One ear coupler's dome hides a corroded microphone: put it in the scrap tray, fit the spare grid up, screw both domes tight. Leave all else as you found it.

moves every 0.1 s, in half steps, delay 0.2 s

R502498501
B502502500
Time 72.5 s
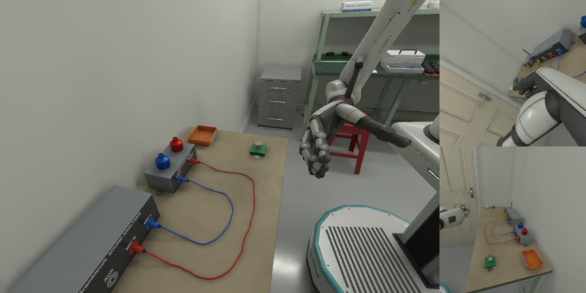C536 R568565336517503401402511484136t521485675i530648677m506649678r482650673l460647646e626469391

B509508500
B518516500
B526524501
R497502496 B533531501
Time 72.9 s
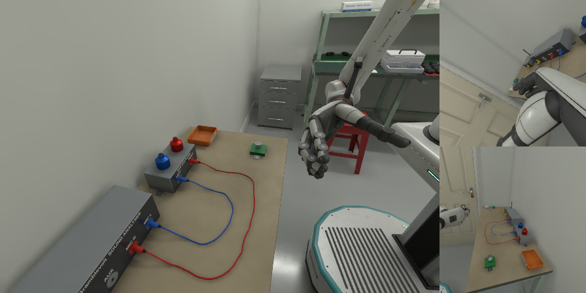C536 R566564334517503401402511484136t521484675i530648677m506649678r482650673l460647646e625469390

B539536500
B544540500
B547543501
B548544501
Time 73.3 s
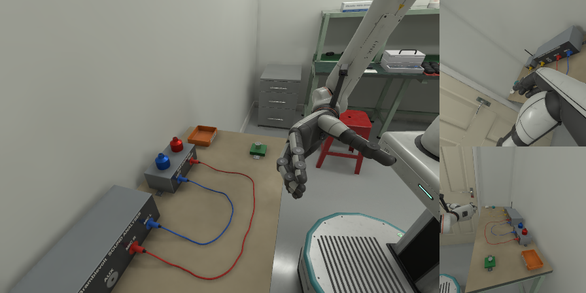C536 R547565319517503401402511484136t521484675i530648677m506649678r482650673l460647646e605469374

B547543501
B545541501
B542538501
B536532500
